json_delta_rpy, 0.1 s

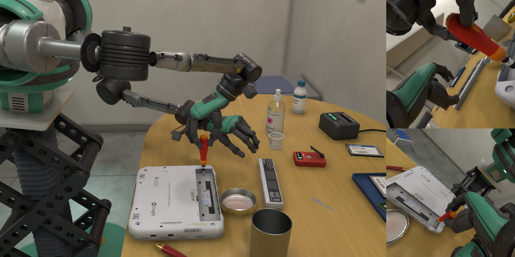R 491 -170 128, -2 0 -100, -99 -12 2, 15, tips 16 31 124, 24 59 125, 5 63 125, -10 43 56, -22 42 51. L 618 -116 70, 68 -27 -69, -45 59 -67, 44, tips 15 -17 124, 23 -76 125, 6 -76 125, -10 -40 66, -22 -39 59. Camera 439 -1012 574, 2 90 -43, 100 -3 0

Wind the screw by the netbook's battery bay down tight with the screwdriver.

{"right": {"position": {"x": -0.8, "y": 0.9, "z": -1.2}, "grip": 0.00}, "left": {"grip": 0.46}}
